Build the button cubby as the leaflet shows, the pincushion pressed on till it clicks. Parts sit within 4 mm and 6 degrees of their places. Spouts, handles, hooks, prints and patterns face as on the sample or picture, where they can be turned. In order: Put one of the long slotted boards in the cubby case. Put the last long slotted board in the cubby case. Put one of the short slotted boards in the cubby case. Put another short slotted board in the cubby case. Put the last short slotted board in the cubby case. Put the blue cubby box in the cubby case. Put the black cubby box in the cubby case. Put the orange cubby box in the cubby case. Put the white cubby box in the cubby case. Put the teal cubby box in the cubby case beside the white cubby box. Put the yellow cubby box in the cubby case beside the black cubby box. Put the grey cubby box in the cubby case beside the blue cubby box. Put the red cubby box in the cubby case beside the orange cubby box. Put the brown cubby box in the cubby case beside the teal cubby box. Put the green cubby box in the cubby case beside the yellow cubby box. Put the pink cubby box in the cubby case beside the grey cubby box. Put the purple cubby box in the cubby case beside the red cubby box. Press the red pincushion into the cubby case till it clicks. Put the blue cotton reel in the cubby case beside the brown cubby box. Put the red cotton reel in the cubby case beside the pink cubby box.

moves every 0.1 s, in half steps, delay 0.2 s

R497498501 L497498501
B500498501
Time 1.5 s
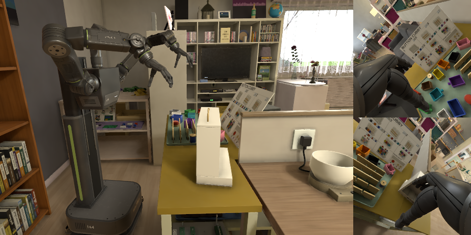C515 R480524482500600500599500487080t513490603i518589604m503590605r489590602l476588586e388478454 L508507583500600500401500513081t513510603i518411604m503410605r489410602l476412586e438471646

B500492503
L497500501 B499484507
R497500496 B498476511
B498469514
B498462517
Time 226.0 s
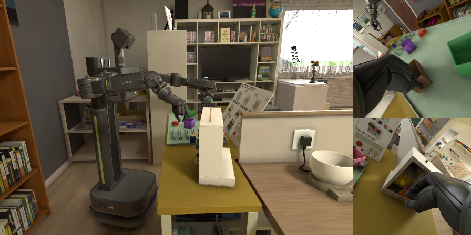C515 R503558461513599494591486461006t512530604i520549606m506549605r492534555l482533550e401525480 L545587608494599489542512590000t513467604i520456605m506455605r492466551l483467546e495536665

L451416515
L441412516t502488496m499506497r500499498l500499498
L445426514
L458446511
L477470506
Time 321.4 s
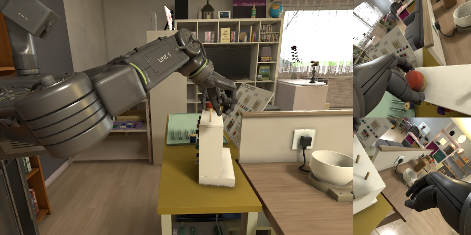C515 R531531387514599504595486527006t512530605i520548605m505548605r492534556l483533550e463513318 L533541452500600500414500449049t513492604i520431605m505430605r492467555l482467550e445503476

Lt499500500i500499500m500499500
Lt500494500i500502500m500502500
Lt501487499i499506500m500506499r500500498l501499498
Lt502481497i499510499m500509498
Lm500509498r500500497
Lt502482497i499511498m500510498l500500498
Lm500510498r500500498
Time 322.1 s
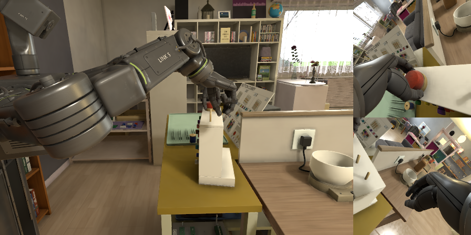C515 R531530387514599504595486527006t512530605i520548605m505548605r492534556l483533550e463513318 L533541452500600500414500449041t513487605i520434606m505433605r492467554l482467548e445503476

Lr500500498l500500498
Lt501481496r500500498l500500498
hold
Lr500500498l500499498
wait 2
L497502501t502473493i499515497m500514496r500499499l500499499
L497508501t503467489i498518496m500517495
L497514501t504465489i498519496m500518495r500499499
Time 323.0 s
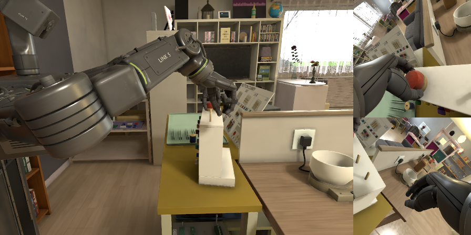C515 R531531387514599504595486527006t512530605i520548605m505548605r492534556l483533550e463513318 L533541452500600500414500449040t513487604i520435605m505434605r492467549l482466544e445503476

L497518501
L497524501r500499499
L497526501500500500500
L497526501
L498524499
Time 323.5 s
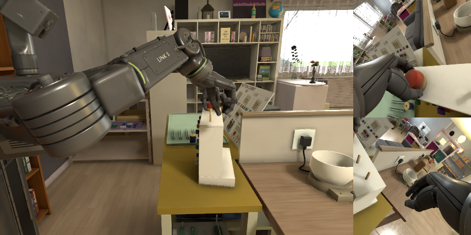C515 R531530387514599504595486527006t512530605i520548605m505548605r492534556l483533550e463513318 L533543452501600500414501449038t512486604i521435605m505435605r492465548l482465543e445504477

L498526499t504466488r499499499
L498526499
hold
L500526500
hold
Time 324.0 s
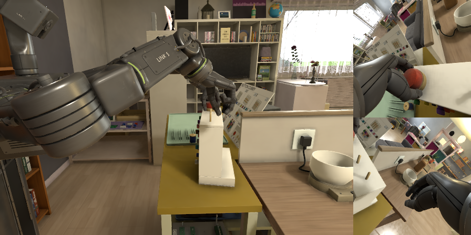C515 R530530387514599504595485527006t512530605i520548605m505548605r492534556l483533550e463513318 L533543452501600500414501449038t511485604i521435605m505435605r491464547l482465543e445505477

hold
hold
L500530500
L500532500
L498534499
hold
hold
L501534498
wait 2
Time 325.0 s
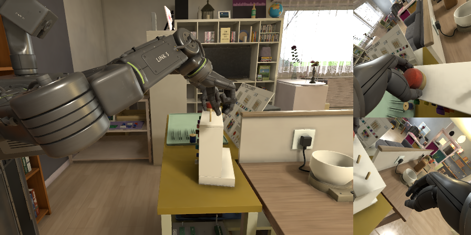C515 R530530387514599504595485527006t512530605i520548605m505548605r492534556l483533550e463513319 L532543452501600500414501449038t511485604i521434605m504435605r491464547l482465543e445505477

L501536498
hold
hold
hold
L500534500
hold
hold
hold
hold
L501536498
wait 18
L502508501500500500500
L502520501501500503500
L501526498
L497500501500500500500
L498500499
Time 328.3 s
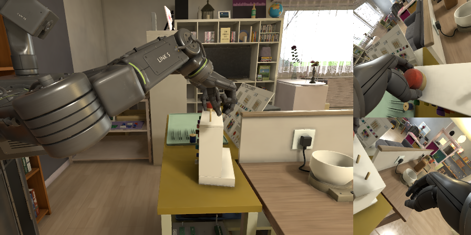C515 R531530387514599504595486527006t512530605i520548605m505548605r492534556l483533550e463513319 L533543452501600500414501449038t511486604i521435605m504436605r491464547l482465543e445505477

hold
hold
hold
L497502501499500502500
hold
